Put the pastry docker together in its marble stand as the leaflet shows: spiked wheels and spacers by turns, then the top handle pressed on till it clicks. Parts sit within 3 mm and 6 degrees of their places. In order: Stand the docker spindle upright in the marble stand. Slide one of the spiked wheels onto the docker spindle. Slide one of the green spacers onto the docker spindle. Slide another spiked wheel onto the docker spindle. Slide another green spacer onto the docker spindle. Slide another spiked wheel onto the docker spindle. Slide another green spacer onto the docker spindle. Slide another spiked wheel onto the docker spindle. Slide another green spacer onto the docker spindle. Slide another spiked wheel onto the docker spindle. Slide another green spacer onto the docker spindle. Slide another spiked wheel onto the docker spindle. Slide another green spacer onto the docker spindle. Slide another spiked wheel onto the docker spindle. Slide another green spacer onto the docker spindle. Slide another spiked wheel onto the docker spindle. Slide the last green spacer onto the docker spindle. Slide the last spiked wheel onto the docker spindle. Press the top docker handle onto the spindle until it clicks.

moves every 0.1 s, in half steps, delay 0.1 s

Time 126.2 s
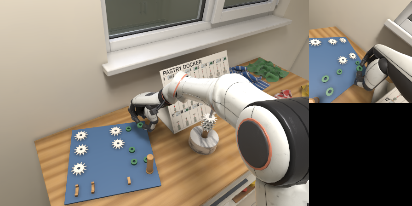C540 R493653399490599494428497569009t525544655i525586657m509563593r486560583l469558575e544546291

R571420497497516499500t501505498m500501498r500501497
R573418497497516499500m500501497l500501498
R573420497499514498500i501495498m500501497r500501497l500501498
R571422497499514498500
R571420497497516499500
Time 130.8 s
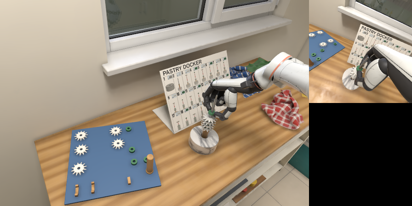C540 R562634396479597486453503588008t524545655i525586657m509562596r486559586l470557578e566542283

R499512498t501501500i500499500m500500501r499500500l500500499
Rt501499500i500501500r500500501l500499501
Rt501498500i500502500
Ri500502499
Rt500497500i499503500l501500500
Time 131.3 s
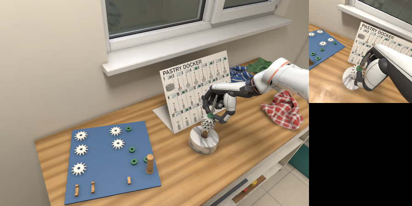C540 R562637396478596486454502589011t525543655i525588657m509562596r486559585l469557578e566543285

Rt500495500i499506500m500500502r500499502l501500502
Rt499495500i499507500m500499505r500500503
Rm500499507r500500503l500500504
Rm500500506r500500503
Rr499500503
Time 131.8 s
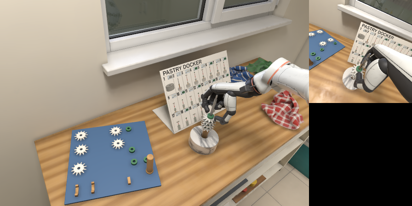C540 R562637396478596486454502589019t524538655i524596657m509561602r486559589l469557581e566542285

Rm500500502r499500503l500500502
Rm500500501
Rr500499502l501499502
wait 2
R514486504t499495500i499505500r500499501
R527474510t498492504i498508504
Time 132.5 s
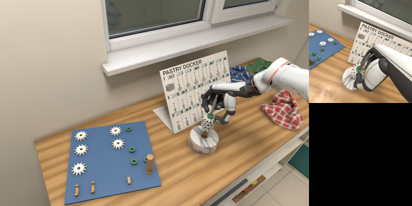C540 R562636396478596486454503589020t524537655i524596657m509562605r486558593l470556584e566542285

R537472517
R536478520499502498500t499496504
R511478513
R473476503501504497500
R437476494503510495500
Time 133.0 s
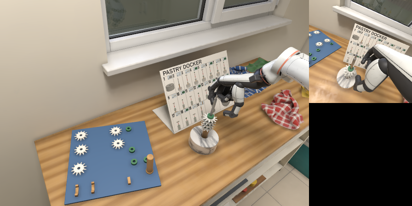C540 R568630401478597486455503589032t522529659i522604661m509562605r486557593l470556584e569545288

R410480490503516495500
R396488491502520493500
R393496496502522493500
R390498499503524495500
R392498498503526495500
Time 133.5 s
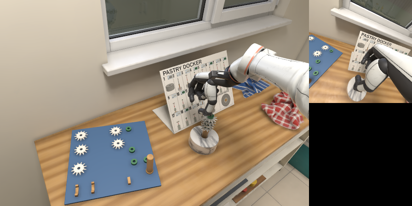C540 R542627400481598490472504596032t522529660i522604661m509562605r486557593l470556584e558538277

R394498499503526495500
R392500500503524497500
R398502498503522497500
R400504497503524497500
R406510496503524497500
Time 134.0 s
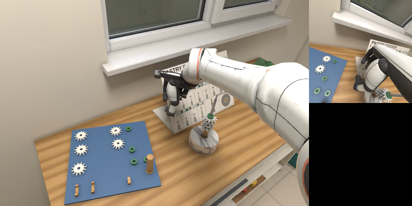C540 R513628400484599496495503600032t522529660i522604661m509562605r486557594l470556584e548536272

R409518492501524496500
R409532486501526496500
R412546483501528497500
R418560477501528497500
R426570474501528497500
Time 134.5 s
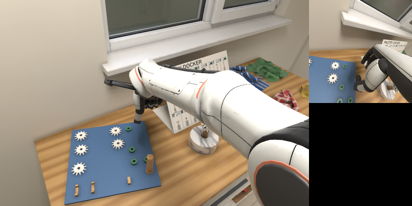C540 R488637397487599500520502598032t522529660i522604661m509562605r486557594l470556584e538538275

R435576471501528497500
R439578470501528497500
R440578472501524497500
R442574477502518499500
R446566484500512500500
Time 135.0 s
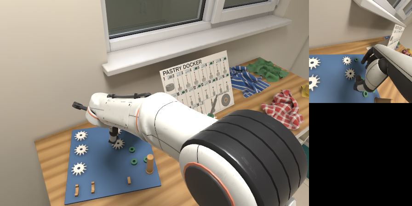C540 R470659389491599504544500590032t522529660i522604661m509562605r486557594l470556584e523545282

R461544490
R477524495
R493506498501500502500
hold
hold
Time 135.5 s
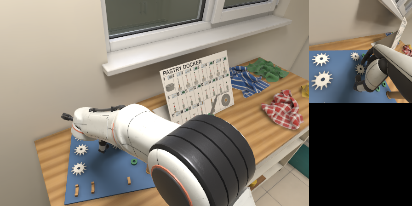C540 R462668387491599505547500588032t522529660i522604661m509562605r486557594l470556584e515551286

hold
hold
R504498499
hold
R504498501
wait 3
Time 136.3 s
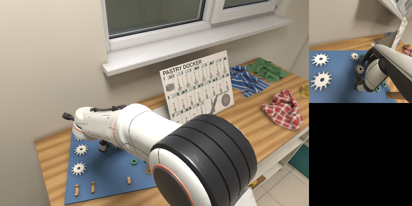C540 R462668388491599505547500588032t522529660i522604661m509562605r486557594l470556584e515551286

R514508504
R526520508
R528524509
R524524509
R516522505
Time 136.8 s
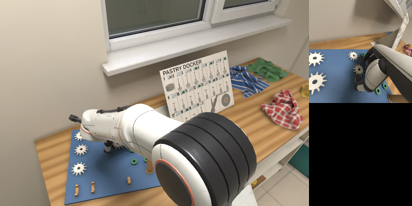C540 R467672390491599505547500588032t522529660i522604661m509562605r486557594l470556584e516552287

R506520500t501503495i501497496
R502514499t500503498i500497500
R500510500t501502496i501498497
Rt500501501i500499500
R501504497t500503500i500498499m500500497r500500497l500500498
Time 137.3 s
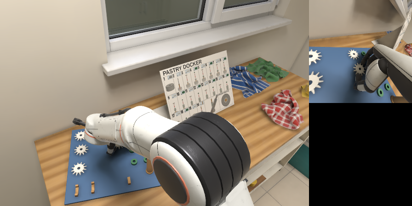C540 R468677390491599505547500588028t523532656i523601657m509562605r486557594l470556584e515554290

Rm500499495r500500496l501500496
Rt500503499i500498499r500500496
Ri500498499m500500495r500500496l501501496
Ri500498499m500500496r500501496l501501497
Rt501504498i501496498m500500496r500501496l501501497
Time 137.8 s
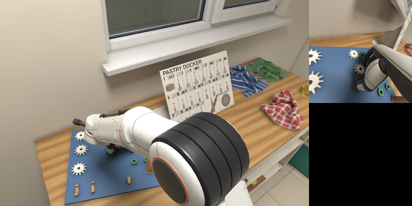C540 R468677390491599505547500588024t523534656i523599657m509561599r486557588l470556579e515554290

Rt501507498i501493498m500500496r500501496l500501497
Rt501507498i501493498m500500496r500501496l500501497
Rm500500496r500501496l500501497
R501498497m500501496l500501497
R504484499r499501497
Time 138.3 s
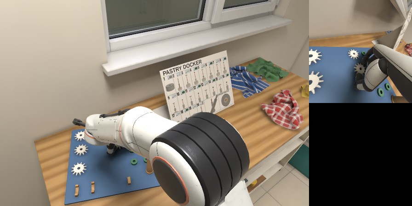C540 R468677390491599505547500588022t523535655i524597656m509561592r486558582l469558575e515554290

R506466498
R515442501m500502498r499502498l500501499
R530428501500502500500t501504499i501497499m500502499r500502499
R552422504500506500500m500501501r500501501l501500501
R569426504500508500500m500499503r500500503l501499502
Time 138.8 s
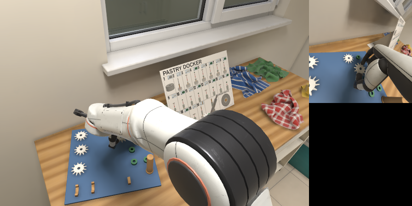C540 R472664391491599505548500588023t523536655i524597656m509564589r486560580l469560572e520549286

R578428506i500496499m500499503
R580430507t500505498m500500501r500500501
R576434506499490498500i500495499m500500499r500501498l500500499
R573436505499480498500t501506498i501494498m500501498
R565442504499472498500t501507498i501493498m500501498l500501498
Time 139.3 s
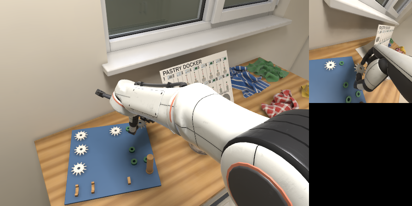C540 R493645393491599505546500589023t523536655i524597657m509563591r486560581l469559574e533540277

R556450504499468498500r500501498
R550456504500466500500m500500499
R550456504500466500500
R549456503500468500500
R547458503500468500500
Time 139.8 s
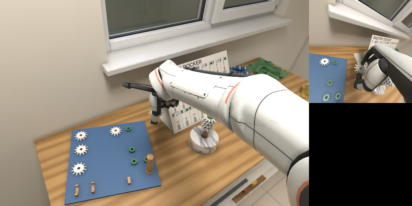C540 R509631394491600501513500599023t523536655i524597657m509564589r486561579l468560572e545534267

R546458504500468500500
R547458503500468500500
R547458503500468500500
R547458503500466500500
R550456504500464500500
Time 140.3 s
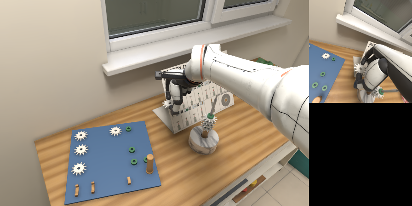C540 R522620396491600499482500598023t523536655i524597657m509564589r486561579l468560572e550533265

R550456504499464503500
R550454504499464503500
R549456503500466500500
R556460503500466500500
R565462504498468501500
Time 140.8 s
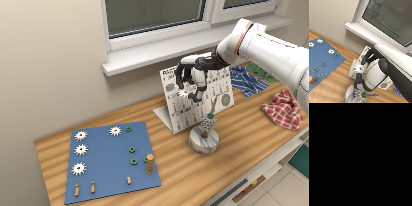C540 R534609397492600497453499588023t523536655i524597657m509564589r486561579l468560572e554535269

R578474506498476501500
R593488507497486499500
R601500506497494499500
R597506506498498501500
R577506504
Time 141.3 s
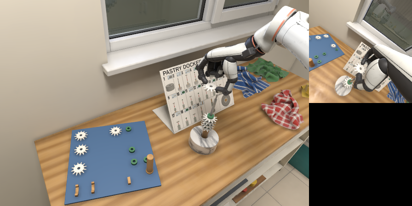C540 R558604400492600495439499580023t523536655i524597657m509564589r486561579l468560572e561539279

R551502502
R527500499
Rt501505498i501495498
Rt501503499i501497499m500499501r500500501l501499501
R499498498m500499503r500499503l501499503
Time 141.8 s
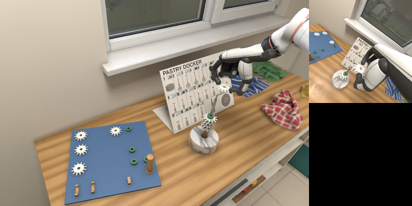C540 R568605401492600494439499579023t523536655i524597657m509564589r486561579l468560572e566541282

Rm500499504r500499504
R493500492l501499503
R479502482502500499500
R470502474
R470502474503500501500t500504499m500500501r500499500
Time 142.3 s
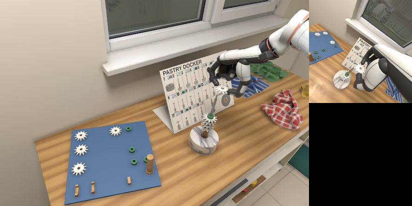C540 R565606398492600495439499580023t524536655i524597657m509563593r486560584l469558576e564540280

R477510480
R488516489
R499522496r499500500
R501524497
R501522497
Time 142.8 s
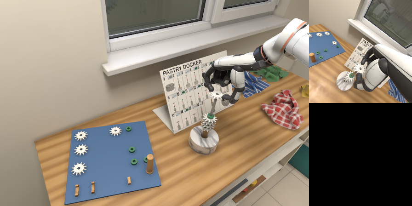C540 R561610395492600496439498580023t523536655i524597657m509563594r486559584l469558576e562538276

R499520498
R499514498
R499506498
hold
hold
